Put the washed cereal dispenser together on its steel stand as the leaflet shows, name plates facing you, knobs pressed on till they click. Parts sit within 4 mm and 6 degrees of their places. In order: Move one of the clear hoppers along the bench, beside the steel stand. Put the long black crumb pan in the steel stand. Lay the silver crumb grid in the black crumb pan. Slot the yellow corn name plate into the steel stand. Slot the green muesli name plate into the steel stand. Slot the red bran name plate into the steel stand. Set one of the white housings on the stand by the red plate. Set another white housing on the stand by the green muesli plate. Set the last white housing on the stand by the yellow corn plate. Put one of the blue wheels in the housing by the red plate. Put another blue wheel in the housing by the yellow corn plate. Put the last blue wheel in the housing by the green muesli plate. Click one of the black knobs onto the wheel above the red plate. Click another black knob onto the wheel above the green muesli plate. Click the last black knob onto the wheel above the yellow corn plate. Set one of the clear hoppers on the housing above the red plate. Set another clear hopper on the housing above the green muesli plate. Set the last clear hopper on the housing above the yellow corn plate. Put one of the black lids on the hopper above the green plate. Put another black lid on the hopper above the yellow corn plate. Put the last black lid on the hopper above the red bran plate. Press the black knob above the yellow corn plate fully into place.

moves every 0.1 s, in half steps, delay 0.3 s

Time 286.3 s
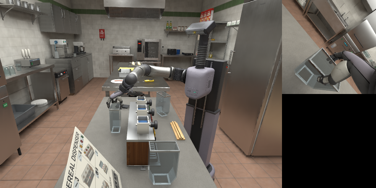C519 R460602471500600500400500496052t513508605i520572605m505572605r492534552e504557545

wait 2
Rr500501499
R503484501
R503462501500498500500
R502428499500492500500r500501499
R503396498500482500500
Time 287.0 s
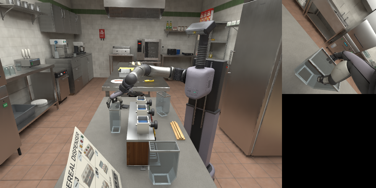C519 R460602471500600500400500496052t513508605i520572605m506572605r492535548e504557545

R504370500501472502500e508456509
R504356500501466502500e511454510
R503348501500462500500e512454505
R504346500500462500500e517450497
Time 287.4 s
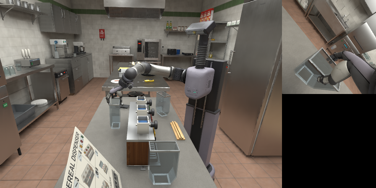C519 R460592470500600500400500491052t513508605i520572605m506572605r492536547e505554546

R510346497500462500500e522450490
R519350493500462500500
R536360483498462501500
R558378473498462501500
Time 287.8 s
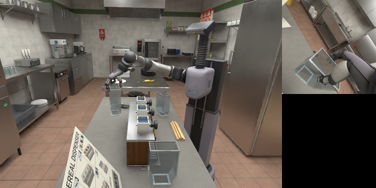C519 R459569471500600500404500471052t512508605i520572605m506572605r492536547e507546546

R582404461501464502500
R605430450501462502500
R623456441501462502500e516482479
R633476438500462500500
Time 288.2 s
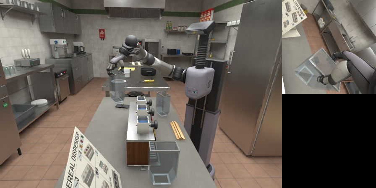C519 R465548468500600500412500452052t512508605i520572605m506572605r492536547e511538543

R636488436500462500500
R638494435499462498500
R639496432500460500500e518494464
R640496434499460498500e520496458
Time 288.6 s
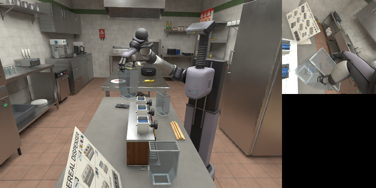C519 R481541460499600500422500437052t512508605i520572605m506572605r492536547e514533539

R638498435500460500500e524496454
R636498436500462500500e529494450
R623498441500466500500
R605498450500470500500
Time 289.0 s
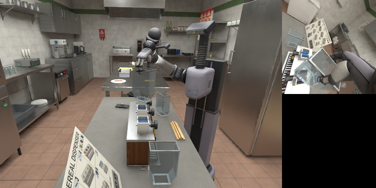C519 R502541450499600500437500422052t512508605i520572605m506572605r492536547e517532535

R576498464499480498500
R544498481499488498500
R521498492
R506498499500498500500
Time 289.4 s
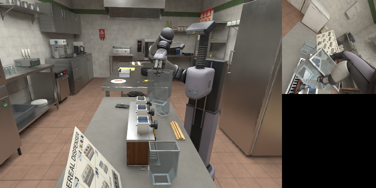C519 R523541439499600501455500411052t512508605i520572605m506572605r492536547e521531527

hold
R503498501
hold
B500503496
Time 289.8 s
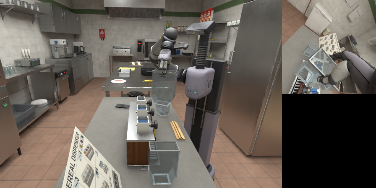C519 R526541437500600500458500409052t512508605i520572605m506572605r492536547e523531525

Rt504536490 B501509488
B501517478
B502524469
B503531461
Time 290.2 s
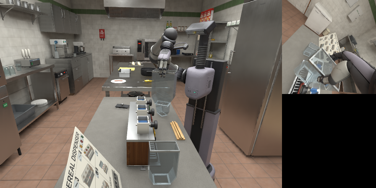C519 R526541438500600500458500409052t512508605i520572605m506572605r492536547e523531525

B504537452
B504543445
B505548438
B506553432
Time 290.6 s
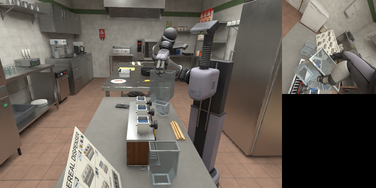C519 R523541438500600500449500414052t514508605i520572605m506572605r492536547e528531525

B507557426
B508560421
B509562417
B509564415
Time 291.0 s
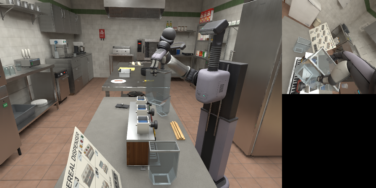C519 R519541440500600500437500423052t514508605i520572605m506572605r492536547e538531525

Rt502535491 B509566414
B509567413
B509566414
B509565415
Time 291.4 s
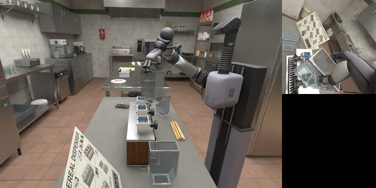C519 R512541443500600500420500440052t514508605i520572605m506572605r492536547e550531522

B509563418
B508561421
B507557425
B506553430
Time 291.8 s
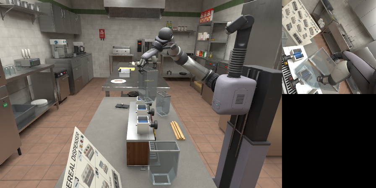C519 R506541449500600500407500464052t514508605i520572605m506572605r492536547e562531515

B506548437
B505543444
B504537451
B503531459
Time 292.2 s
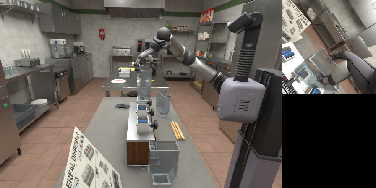C519 R502541454500600500401500484052t514508605i520572605m506572605r492536547e571531507

B502525468
Rt501536491 B501518477
B501511486
hold
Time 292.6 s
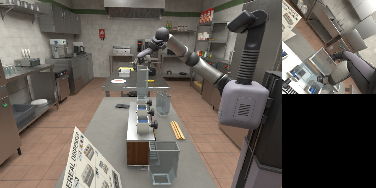C519 R499541458500600500400500497052t514508605i520572605m506572605r492536547e576531501

hold
hold
hold
hold
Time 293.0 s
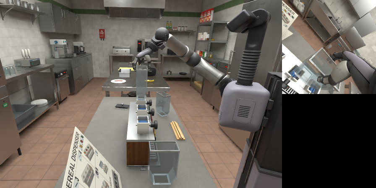C519 R499541459500600500400500501052t512508605i520572605m506572605r492536547e578531498

hold
hold
R504496479500498500500
R506496459500494500500
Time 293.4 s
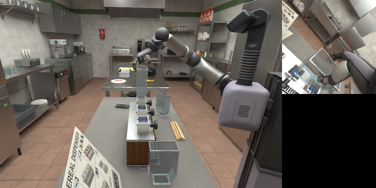C519 R499541459500600500400500501052t512508605i520572605m506572605r492536547e578531498

R509496448500492500500
R508498451
R506506466
R505514481
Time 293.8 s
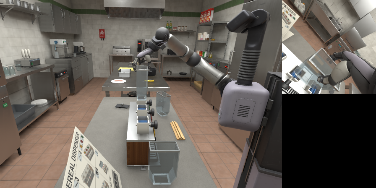C519 R499541456500600500400500499052t512508605i520572605m506572605r492536547e577530497

R502528492498498501500
R502536496
R502532499e497520518
R502522499500500500500
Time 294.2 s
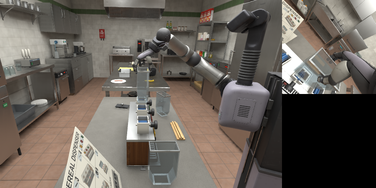C519 R500542451500600500400500497052t512508605i520572605m506572605r492536547e577530495

R501510497
hold
hold
hold
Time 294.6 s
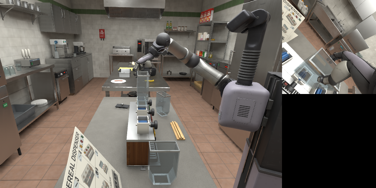C519 R500547451500600500400500497052t512508605i520572605m506572605r492536547e576532498

hold
R509504495505500509500
R516508491510502513500t504535491
R518512492511502514500
R517512493509502511500
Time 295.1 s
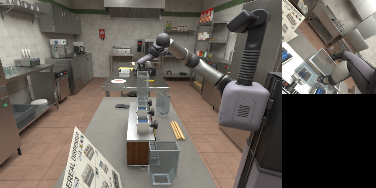C519 R500548451500600500400500497052t512508605i520572605m506572605r492536547e576533498

R514510489504500507500
R515508486
R515504486
R512502488
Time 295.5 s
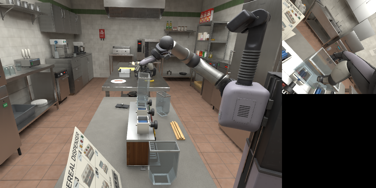C519 R502550450494600504400494497052t513508605i520572605m506572605r492536547e578532500

R503502494499500498500
R496502500497500495500
R488504507495500491500
R483506510493500488500
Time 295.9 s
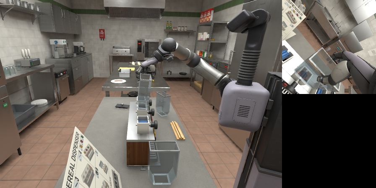C519 R504551449492600505400492497052t514508605i520572605m506572605r492536547e579532501

R482506513493500488500
R483506510
R490504506497500495500t501536491
hold
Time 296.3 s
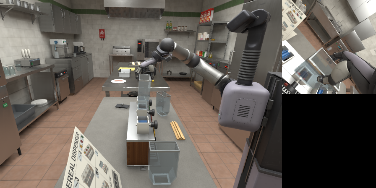C519 R502552449496600503400496497052t514508605i520572605m506572605r492536547e578533501

hold
hold
Rt501527495i499486499m499485497
Rt500509500i500495500m500495500
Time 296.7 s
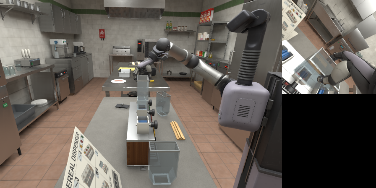C519 R500553451500600500400500497052t513508605i520572605m506572605r492536547e577534500

Rt500499500i500501500m500501500
Rt500498500i500502500m500502500
R502500499t500498500i500504500m500503500
Rt500497500i500504500m500504500
Rt500489499i500511500m500511500r500499504
Rt500491500i500508500m500508500
